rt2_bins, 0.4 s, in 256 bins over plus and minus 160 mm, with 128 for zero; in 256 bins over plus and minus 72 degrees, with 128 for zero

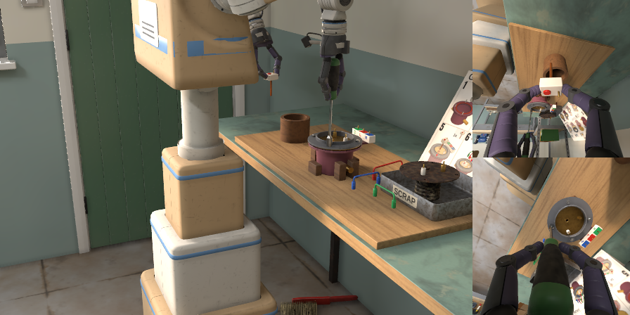R 302 -164 250, 0 0 -100, 85 52 0, 22, tips 0 -20 146, 0 19 147. L 331 271 218, 13 -47 -88, 97 26 0, 31, tips 0 24 146, 0 -23 146. Base. Camera -442 -1405 591, 34 88 -34, 93 -37 -1

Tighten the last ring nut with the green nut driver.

0 128 129 128 128 128 213 173 128 122 128 128 135 128 128 128 128 128 128 128 223 128 128 128 128 128 128 128 128 128
